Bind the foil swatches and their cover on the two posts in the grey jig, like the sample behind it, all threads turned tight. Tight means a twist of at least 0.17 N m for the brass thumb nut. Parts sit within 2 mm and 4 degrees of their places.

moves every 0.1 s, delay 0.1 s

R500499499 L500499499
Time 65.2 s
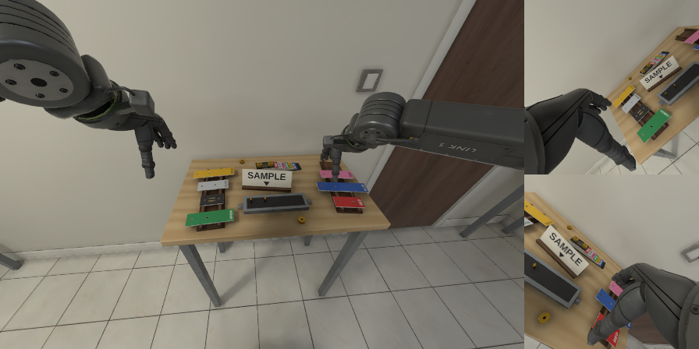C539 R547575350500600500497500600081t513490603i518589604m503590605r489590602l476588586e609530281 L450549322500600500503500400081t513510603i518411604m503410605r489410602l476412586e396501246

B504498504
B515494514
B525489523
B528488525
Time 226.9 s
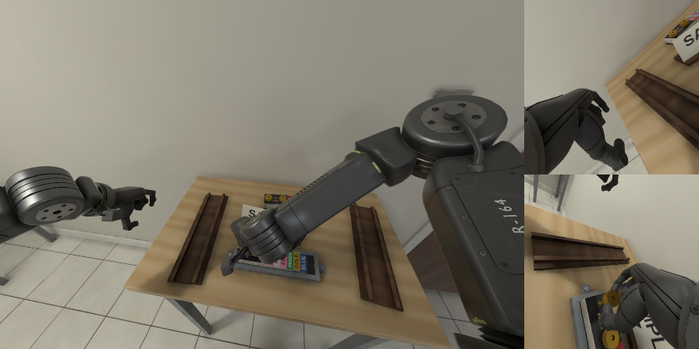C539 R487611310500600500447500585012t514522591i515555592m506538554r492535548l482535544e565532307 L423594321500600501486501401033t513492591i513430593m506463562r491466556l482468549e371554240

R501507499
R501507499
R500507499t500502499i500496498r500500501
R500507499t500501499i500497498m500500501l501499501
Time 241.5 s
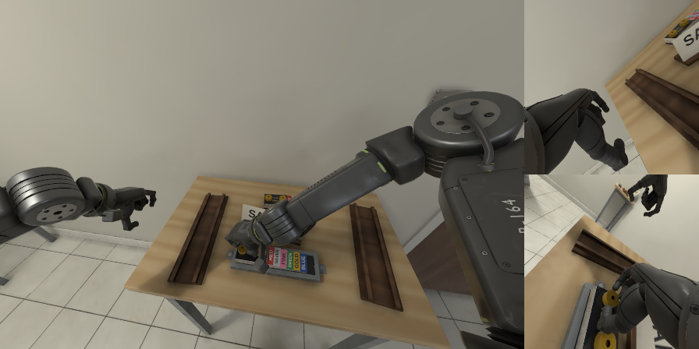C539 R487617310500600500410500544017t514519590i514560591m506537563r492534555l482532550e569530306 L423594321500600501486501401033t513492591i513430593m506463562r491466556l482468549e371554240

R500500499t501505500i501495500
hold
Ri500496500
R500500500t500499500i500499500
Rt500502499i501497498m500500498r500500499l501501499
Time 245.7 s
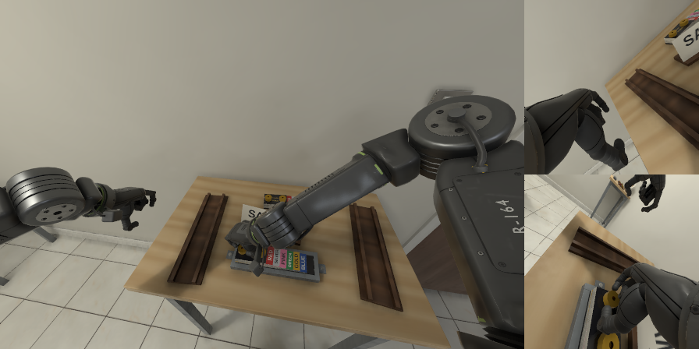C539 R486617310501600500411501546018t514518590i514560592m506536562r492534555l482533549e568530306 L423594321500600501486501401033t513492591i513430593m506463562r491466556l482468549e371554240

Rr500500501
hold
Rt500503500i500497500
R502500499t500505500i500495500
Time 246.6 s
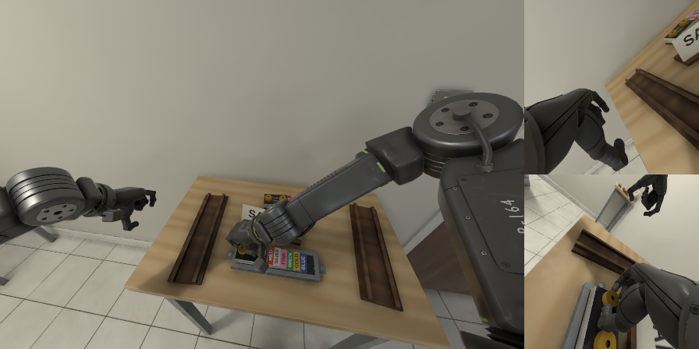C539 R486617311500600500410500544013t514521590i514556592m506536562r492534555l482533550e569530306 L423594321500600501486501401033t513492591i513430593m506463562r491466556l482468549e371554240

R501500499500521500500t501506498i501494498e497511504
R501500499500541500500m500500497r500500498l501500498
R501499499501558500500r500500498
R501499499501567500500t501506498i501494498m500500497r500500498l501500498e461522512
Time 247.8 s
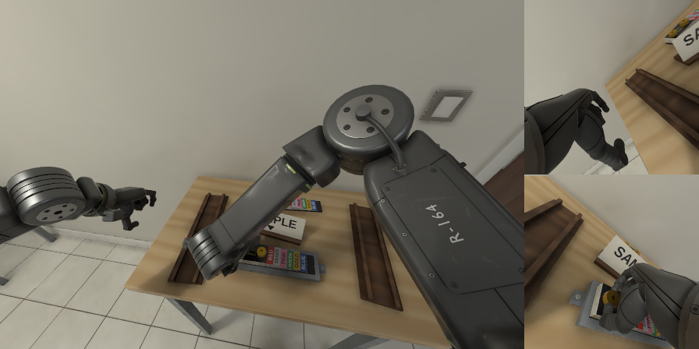C539 R487618311500600499558501581011t513523590i515555591m506537553r492534548l482534544e528526302 L424594322500600501486501401033t513492591i513430593m506463562r491466556l482468549e372554241

R500499499501551500500
R500499500501531500500t502506498r500501499l500501499
hold
hold
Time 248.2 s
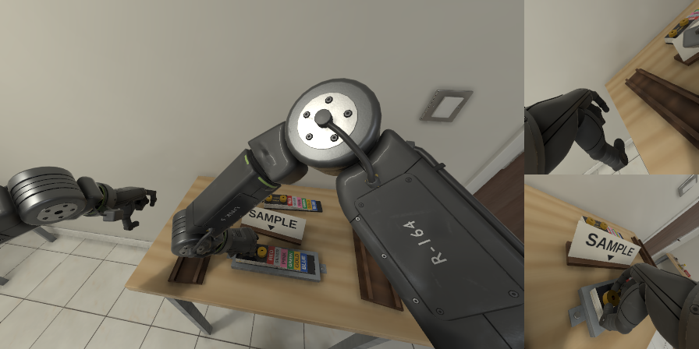C539 R487617311500600500590500543011t513523590i515555591m506538553r491535548l482535543e522525298 L424594322500600501486501401033t513492591i513430593m506463562r491466556l482468549e372554241

hold
hold
R501499500500498500500t502504498i501495498r500501500
R501499500500493500500t501501500i500498500r500501500
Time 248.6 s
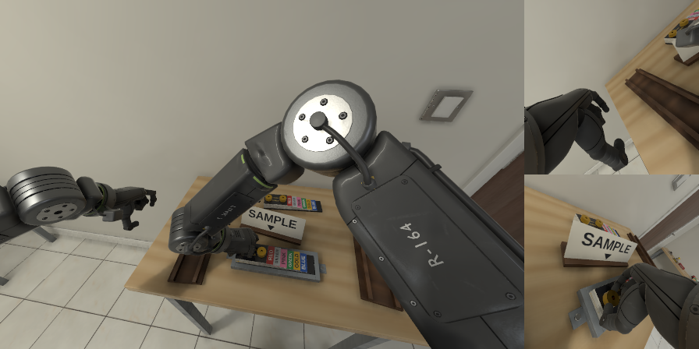C539 R487617311501600500592499540011t513523590i515555591m506538553r491535547l482535542e521525298 L424594322500600501486501401033t513492591i513430593m506463562r491466556l482468549e371554241

R501499500500476500500t500499500i500501500r500499500e511500505
R501500500499457500500t500498500r500499500e523503512
R501500500499442500500t500498500i500502500e536508519
R501500499499434501500t499497500i499503500e547513523
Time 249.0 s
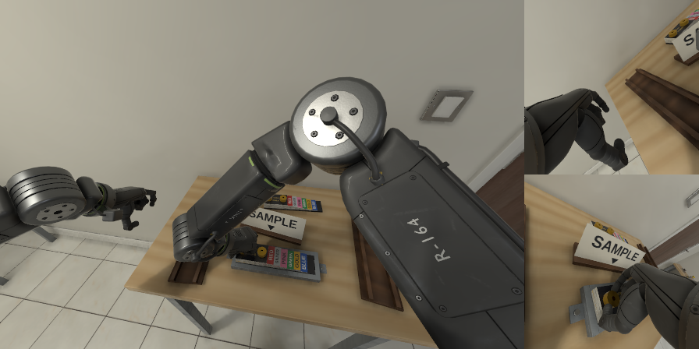C539 R487617311501600500578499562013t513521591i515556592m506538553r492535547l482535542e523524299 L424594322500600501486501401033t513492591i513430593m506463562r491466556l482468549e372554241

R501499498500431501500t499497500i500503500e557519525
R500499498500430501500
R500499498501430501500i500501500m500500501r500500501l500500501
R500499497500429501500t501500500m500499504r500499503l500500502e563507508
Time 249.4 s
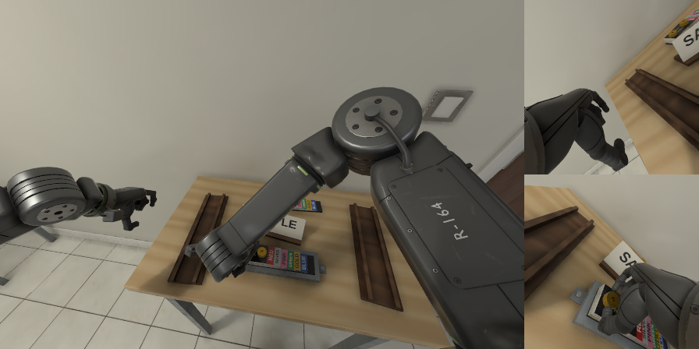C539 R487618311501600499508501600018t513518591i514560592m506538553r492535547l482535543e542529306 L424594321500600501486501401033t513492591i513430593m506463562r491466556l482468549e371554240

R501499497500429501500m500499506l500499502e575522508
R502499497500429501500m500499506r500499506l501498504e578527505
R502499499500430501500m500500505l500499503
R502499500500433502500l501498503
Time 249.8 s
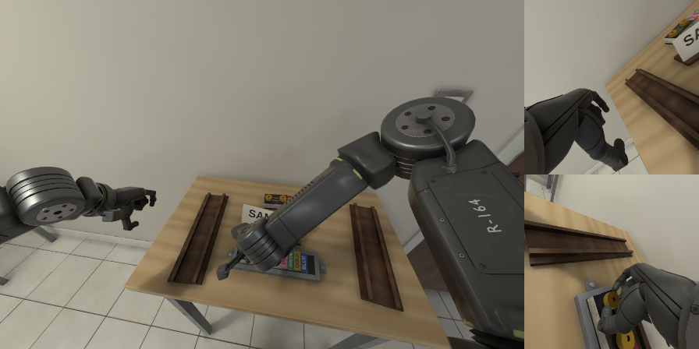C539 R486618310502600499438502578017t513518591i514560592m506536560r492534553l482534547e563533308 L423594321500600501486501401033t513492591i513430593m506463562r491466556l482468549e371554240

R501499500501450502500r500500502l501499502
R501498500m499500501l501499502
Rr500500501
Rl500500501
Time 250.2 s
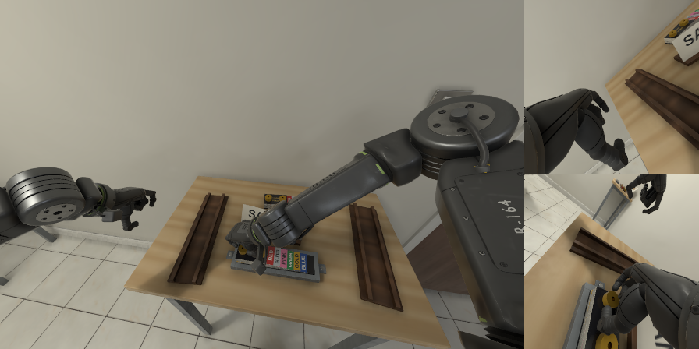C539 R487617311501600500411500545018t513518591i514560592m505536562r492533555l483532549e569531306 L423594321500600501486501401033t513492591i513430593m506463562r491466556l482468549e371554240

Rl500500501
hold
Rt500503500i500497500
Rt501505500i501495500
R501500498
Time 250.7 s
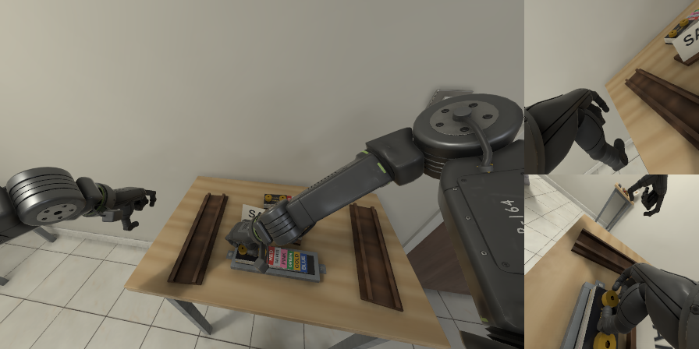C539 R487617311500600500410500544016t514519591i514558592m505536562r492534555l482532550e569531306 L423594321500600501486501401033t513492591i513430593m506463562r491466556l482468549e371554240

Rt500501500i500499500
Rt500501499i500498499
Rt500504498i500496498m501500497r500500498l500500498
Ri501495497
Rt501506498i501494498r500500497l501500498
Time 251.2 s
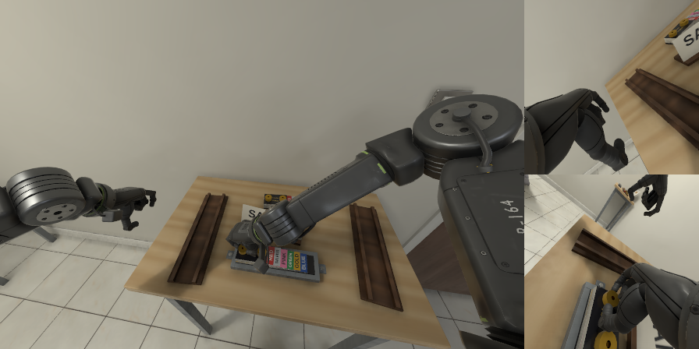C539 R487618310500600500410500545012t514522590i514555591m505536560r492534554l482532549e569531306 L423594321500600501486501401033t513492591i513430593m506463562r491466556l482468549e371554240

Rt501506498i501494498m500500497l501501498
Rr500500498
R501499499500503500500m500500497r500500498l500500498
R501500499500521500500i501493498m500500497r500500498l500500498e497510504
R501500499500541500500r500500498
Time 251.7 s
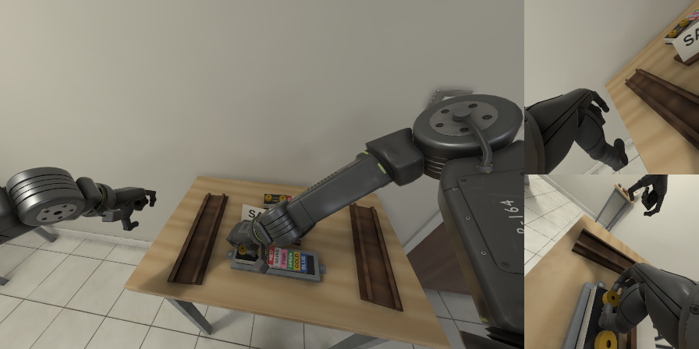C539 R487617310500600500411500546011t514522590i515555591m506536556r492533551l483533546e569531306 L423594321500600501486501401033t513492591i513430593m506463562r491466556l482468549e371554240

R501500499500558500500m500500498r500500498l500500498
R501500499500567500500e461521512
R500500499501570500500e442503507
R500499499501572500500i501493497m500501499r500501499l500501499e425481497
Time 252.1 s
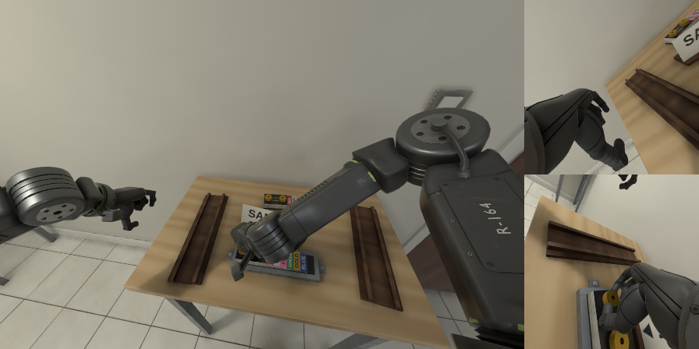C539 R487617310501600499443501582011t514522590i515555591m506536554r492533549l482533544e564536309 L423594321500600501486501401033t513492591i513430593m506463562r491466556l482468549e371554240

R500499499502572499500e421474490
R501499499502572499500e423471482
R501499499502572499500e429474477
R502499499502572499500t501506498r499501499l500501500e435478474
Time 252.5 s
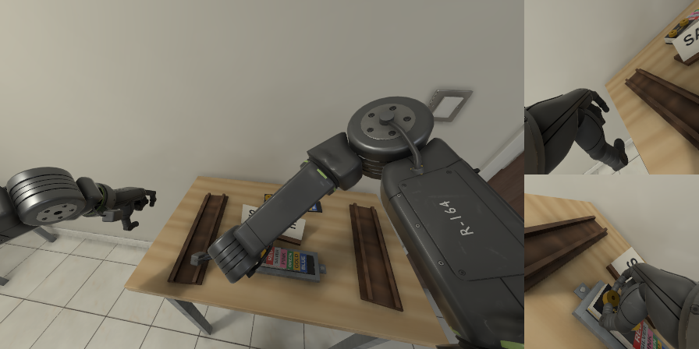C539 R487618311500600499524501597011t514522590i514555591m506537553r492534548l482534543e537529306 L423594321500600501486501401033t513492591i513430593m506463562r491466556l482468549e371554240

R501499499501573499500e443484474
R501499499501569499500e453491477
R500499499501551500500
R500499499501531500500e482498490
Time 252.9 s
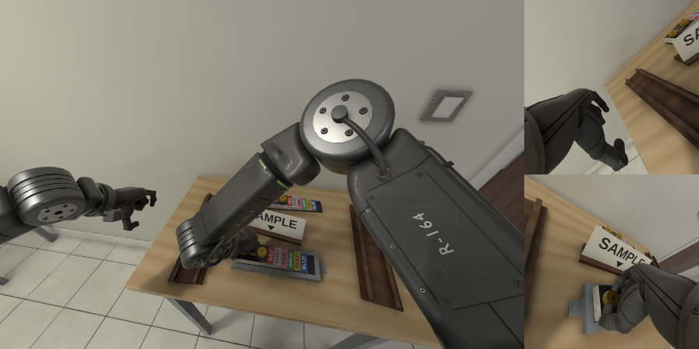C539 R487618311501600499583500555011t514522590i514555591m506537553r491535548l482535543e523525299 L424594322500600501486501401033t513492591i513430593m506463562r491466556l482468549e372554241

hold
Rt501505498r500501499
Rt501502499i501496499
Rm500500501r500501500
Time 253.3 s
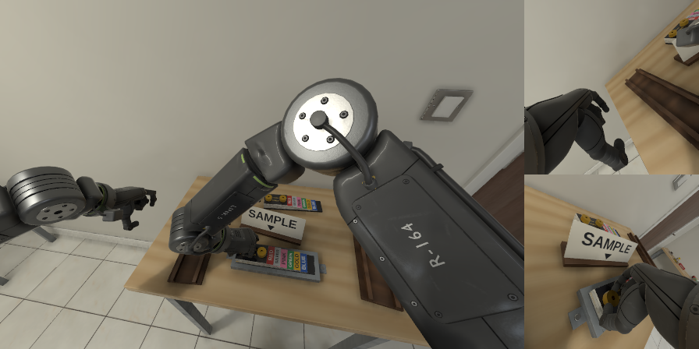C539 R487617310500600500592500539011t513522590i514555591m506537553r491536547l482535543e520524297 L424594321500600501486501401033t513492591i513430593m506463562r491466556l482468549e371554240

Ri501497499r500500501
R501500499500498500500t500501500i500499500m500500501
R501500499500493500500t500499500i499500500m500500499r500499500e503501502
R501500499500475500500i499501500m500500499r500500499e512502507
R502500499500456500500t500497500i500502499e523505513
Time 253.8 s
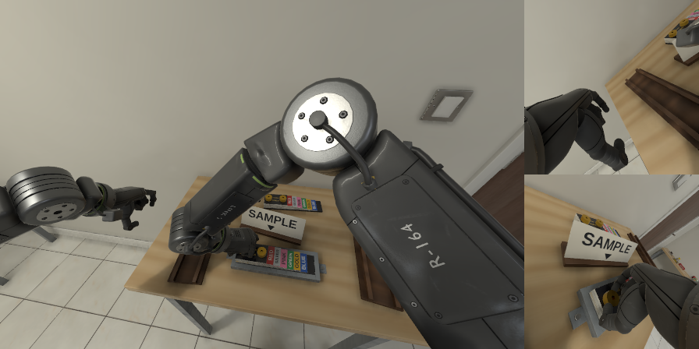C539 R487617310501600500591500542013t513522591i514556592m506537554r491535548l482535543e521524298 L424594321500600501486501401033t513492591i513430593m506463562r491466556l482468549e372554240

R501499500500441501500t499497500i500502499e536508519
R501499499500434501500t499497500i500503499e547513523
R500499499500431501500i499502500m500500501e556519524
R500499498500430501500m500499504r500498502l500499503
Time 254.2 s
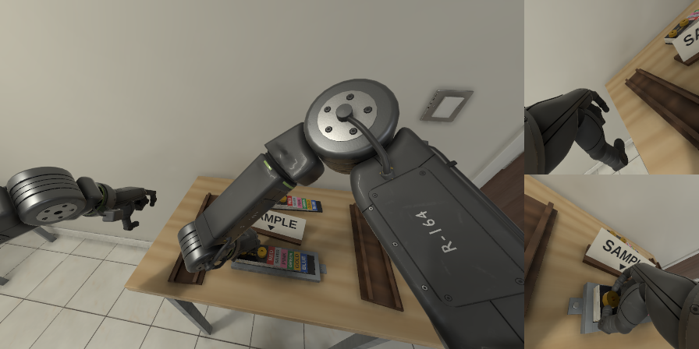C539 R487618311501600499551500586017t513518591i514559591m506537553r491536547l482535543e534527304 L424594321500600501486501401033t513492591i513430593m506463562r491466556l482468549e372554240

R500499498500430501500t501500500m500500505r500499505
R500499498500430501500m500500505r500499505l501498503e562506508
R501499497500430501500m500500505l501499504e575522509
R501499498500430501500e576526505
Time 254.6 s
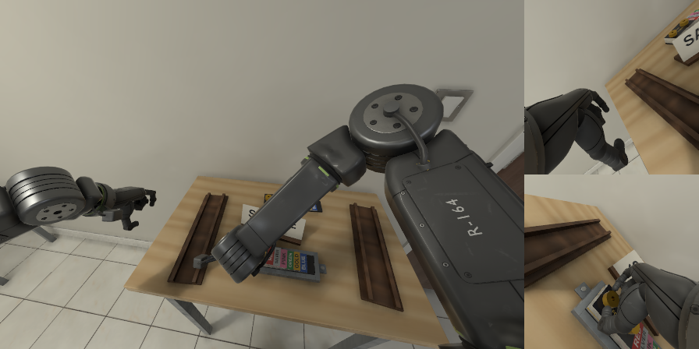C539 R487617311501600499479501598018t514518591i514560591m506537559r492534552l482533546e552530308 L424594321500600501486501401033t513492591i513430593m506463562r491466556l482468549e371554240

R502499500501430501500m500500503r500500502l500500503
R502499500501433502500
R501498500501450502500r500500502
R501498500
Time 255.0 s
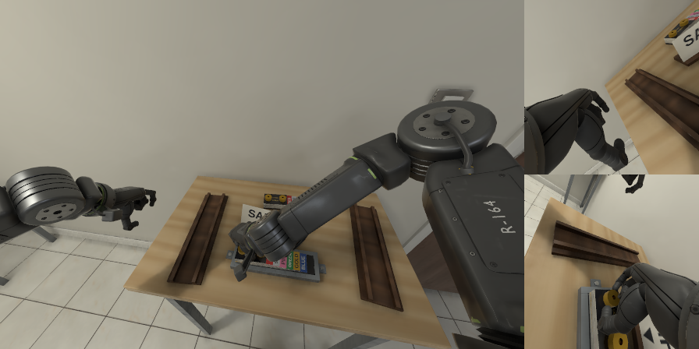C539 R486618310502600499424502565018t514518591i514560591m506537562r492534554l482533549e566533307 L423594321500600501486501401033t513492591i513430593m506463562r491466556l482468549e371554240

Rr500500501
hold
hold
hold
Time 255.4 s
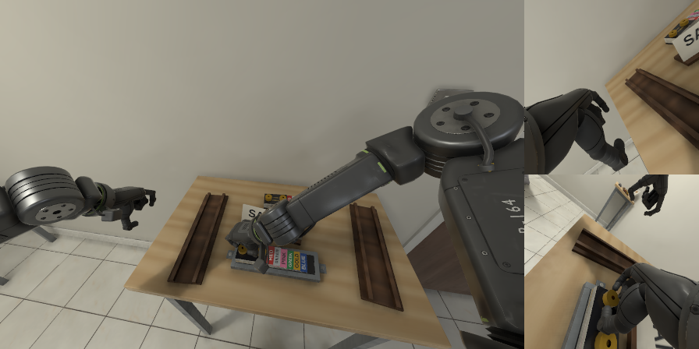C539 R487617310500600500410500544018t514518591i514560591m506537562r492534555l482533550e569530306 L423594321500600501486501401033t513492591i513430593m506463562r491466556l482468549e371554240

Rt500503500i500497500
Rt501505500i501495500
R500500499500499500500
Ri500496500
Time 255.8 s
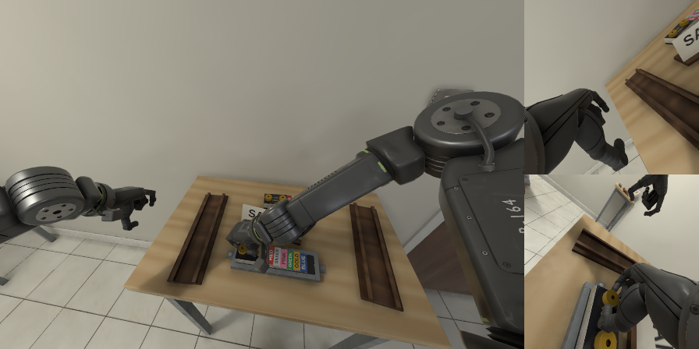C539 R487617310500600500410500544013t514522591i515556592m506537562r492534555l482533550e569530306 L423594321500600501486501401033t513492591i513430593m506463562r491466556l482468549e371554240

Rt500499500i500499500
Rt500502499i501497499m500500499r500500499l500500499
Rt500505498i501495498m500500497r500500497l501500498
Ri501494497
Rt501507497i501493497m500500497l501500498
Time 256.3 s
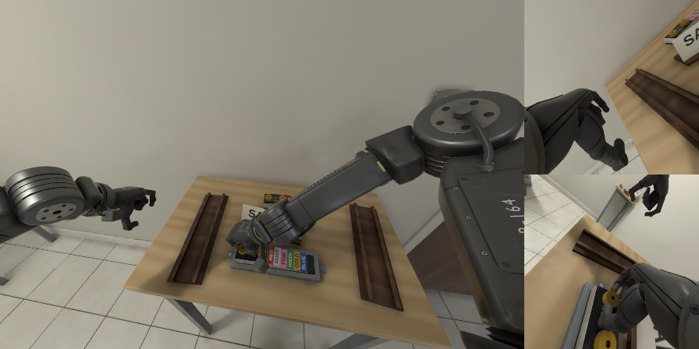C539 R486617310500600500410500543012t514522590i515555591m506537559r492534553l482533548e569530306 L423594321500600501486501401033t513492591i513430593m506463562r491466556l482468549e371554240

Rt501507498m500500497r500500498l501500498
Rr500500498
Rm500500497r500500498l500500498
R501499499500504500500r500500498l500500498
R501499499500521500500e499513505
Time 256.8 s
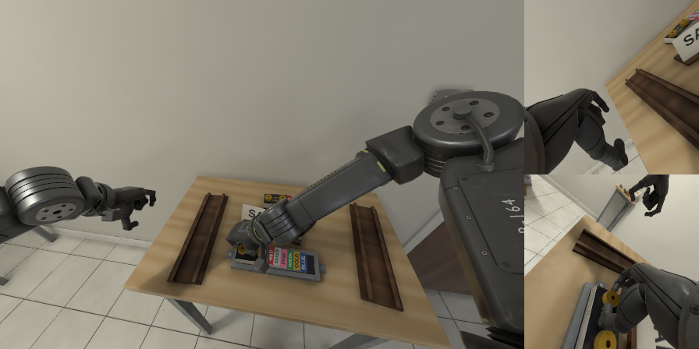C539 R487617310500600500410500544011t514522590i515555591m506537556r492534550l482533546e569530306 L423594321500600501486501401033t513492591i513430593m506463562r491466556l482468549e371554240

R501500499500542500500m500500498r500501498l500500498e490520509
R500499499500558500500
R500499499501567500500
R500499499501570500500m500501498r500501499l500501499e443505507
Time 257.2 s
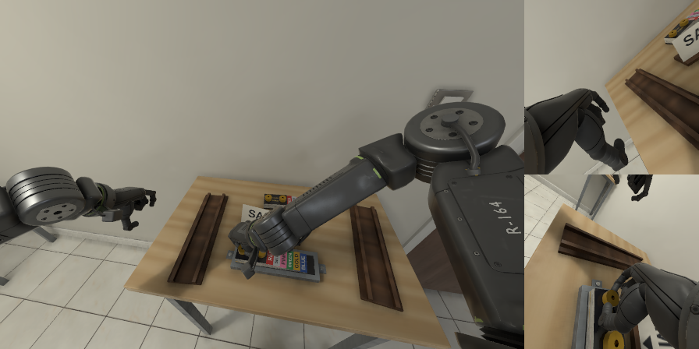C539 R486618311501600499429501570011t514522591i515555591m506537554r492534549l482533544e567534308 L423594321500600501486501401033t513492591i513430593m506463562r491466556l482468549e371554240

R500499499501572500500e426483497
R500499499502572500500e422475490
R500499499502572499500e422472482
R501499499502572499500e429475477
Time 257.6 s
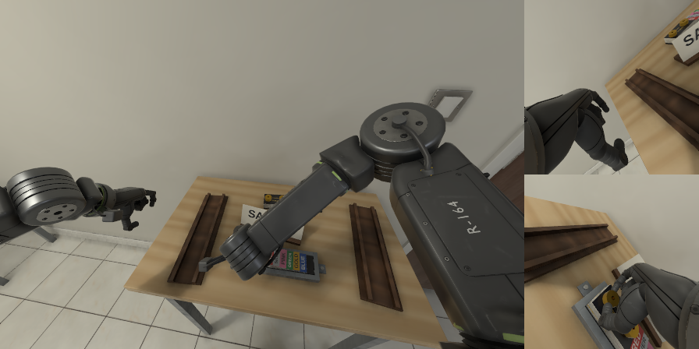C539 R486618311500600498495502600012t514522591i515555591m506538552r492535548l482534543e548533309 L423594321500600501486501401033t513492591i513430593m506463562r491466556l482468549e371554240

R501499499501572499500e435478474
R501499499501572499500e443484474
R501499499501569499500e453489476
R500499499501551500500
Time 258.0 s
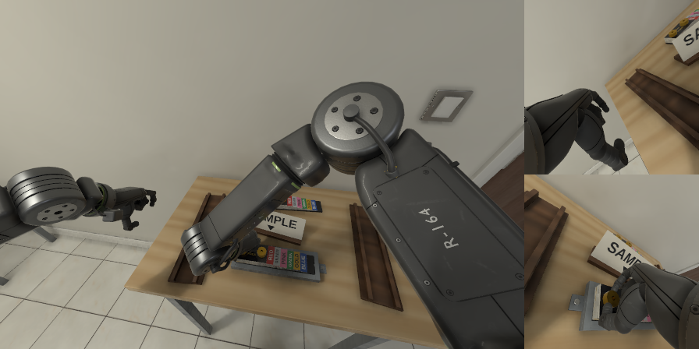C539 R487618311500600499565501576012t514522591i515555591m506538552r492535548l482534543e528526302 L424594322500600501486501401033t513492591i513430593m506463562r491466556l482468549e372554241

R500499499501531500500
hold
R500499499
hold
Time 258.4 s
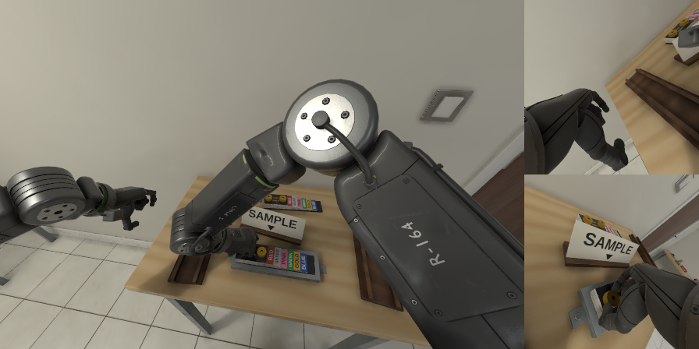C539 R487618310500600500592500540012t514522591i515555591m506538552r492535548l482534543e521525298 L424594321500600501486501401033t513492591i513430593m506463562r491466556l482468549e371554240

hold
R500499499500498500500t501505498i501494498r500501499l500501500
R501499499500493500500t500502499i500498499r500500499
R501499499500475500500t500499500i500501500r500499500l500499500e511500505
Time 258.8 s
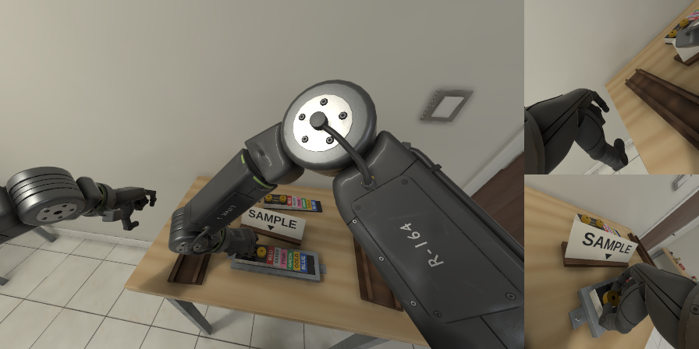C539 R487617310501600500591500541012t514523590i515556592m506538552r492536547l482535543e521525298 L424594321500600501486501401033t513492591i513430593m506463562r491466556l482468549e371554240

R501500500500457500500t500498500i500501500r500499501l500499500e523503512
R501500500500442500500t500497500i500502500e536508519
R501500499500434501500t500497500i500502499e547513523
R501499498500431501500t499497500i499503500e557519525
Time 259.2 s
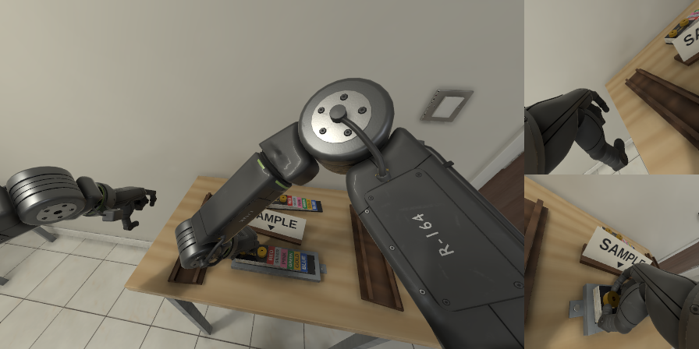C539 R487618311501600499566500575015t514520590i515557592m506538552r492535548l481534543e526525300 L424594322500600501486501401033t513492591i513430593m506463562r491466556l482468549e372554240

R500499498500430501500i500502500
R500499498500430501500m500499502r500500501l501500501
R500499498500430501500i500501500m500499506e562506508
R501499497500430501500t501501500m500498506r500499505l501499504e576524509
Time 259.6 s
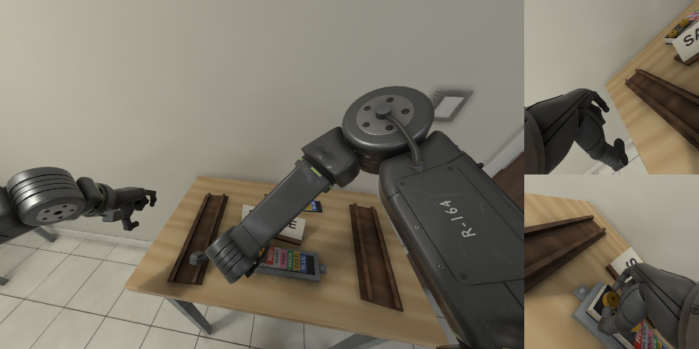C539 R486618311501600499488501599018t513518591i514560592m506537554r492535549l482534544e546528307 L424594321500600501486501401033t513492591i513430593m506463562r491466556l482468549e371554240

R502499498500430501500m500499506l500499503e577526505
R503499499500430501500m500500505
R502499500501433501500l500500501
R501498500501450502500r500500502l500500501
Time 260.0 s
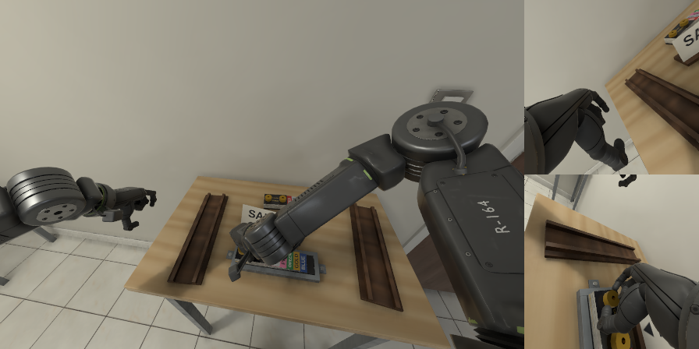C539 R486618310502600499424502565017t514519590i514560592m506536561r492534553l482533547e566533307 L423594321500600501486501401033t513492591i513430593m506463562r491466556l482468549e371554240

Rl500500501
Rl500500501
Rr500500501l500500501
Rl500500501
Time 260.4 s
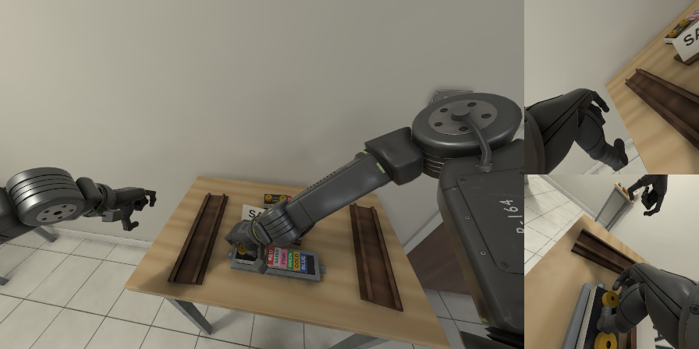C539 R486617311500600500410500544017t514519590i514560592m506537562r492534555l482533548e569530306 L423594321500600501486501401033t513492591i513430593m506463562r491466556l482468549e371554240

Rl500500502
R501500499500500500500t500503500i500497500
Rt500505500i500495500
R501501498i500495500
Rt500501500i500498500
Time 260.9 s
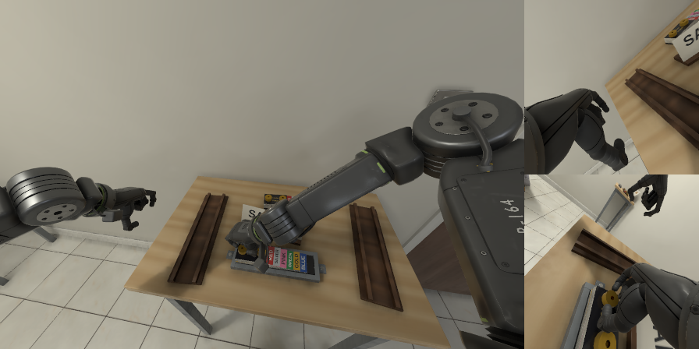C539 R486617311500600500410500544014t514521591i514558592m506537562r492534555l482533550e569530306 L423594321500600501486501401033t513492591i513430593m506463562r491466556l482468549e371554240

Rt500500499i500499499
Rt500503499i501496498m500500498r500500498l501501498
Rt500505498i501494497m500500497
Ri501495498r500500497
Rt501506498i501494498m500500497l500500498
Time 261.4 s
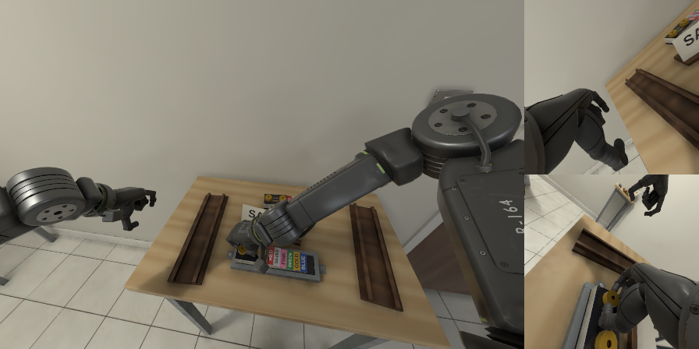C539 R486618310500600500410500544011t514522590i515555591m506537559r492534553l483534548e569531306 L423594321500600501486501401033t513492591i513430593m506463562r491466556l482468549e371554240

Rm500500497r500500498
R501499499500503500500t501506498i501493498r500500498l500500498
R501500499500520500500m500500497r500500498l500500498e498512504
R501500499500541500500
R501500499500558500500m500500498r499500498l500501498
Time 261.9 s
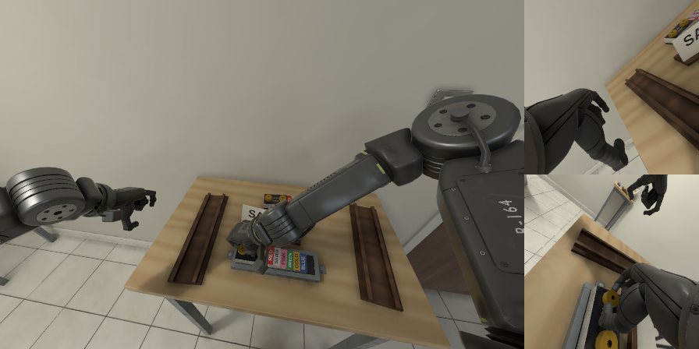C539 R487618310500600500415501552011t514523590i515555591m506537556r492534550l482534545e568533307 L423594321500600501486501401033t513492591i513430593m506463562r491466556l482468549e371554240

R501500499501567500500e461522512
R500500499501570500500m500501498r500501498l500501498e442504507
R500500499501571500500e425481497
R500499499502572500500e421474490
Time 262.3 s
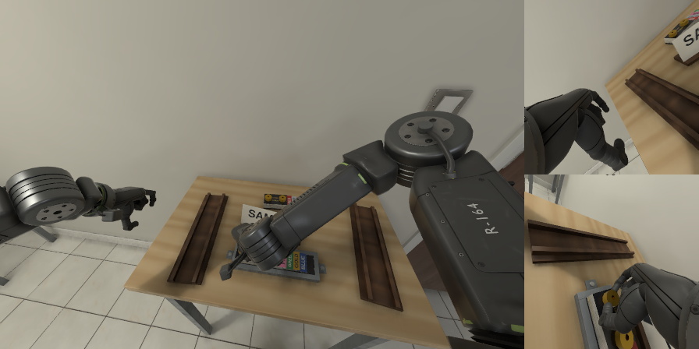C539 R486618310501600499458501591011t514523590i514555591m506537554r492534549l482535544e560537310 L423594321500600501486501401033t513492591i513430593m506463562r491466556l482468549e371554240

R501499499502572499500e422471482
R501499499502572499500r499501499e428474477
R501499499501572499500e435478474
R501499499501572499500e443484474
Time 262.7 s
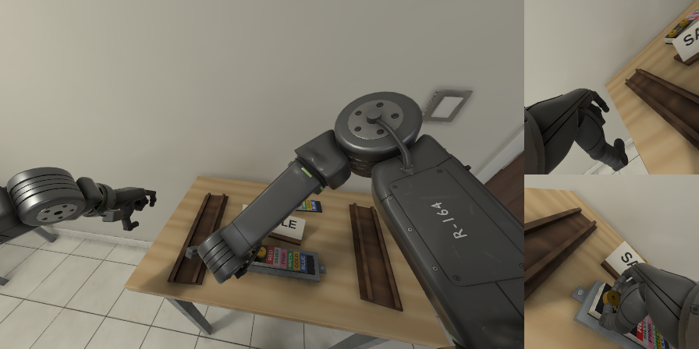C539 R487618311500600499541501591011t514523590i514555591m506538553r492535547l482535543e532527304 L423594322500600501486501401033t513492591i513430593m506463562r491466556l482468549e371554241

R501499499501569499500e453490476
R500499499501551500500
R500499499501531500500
hold
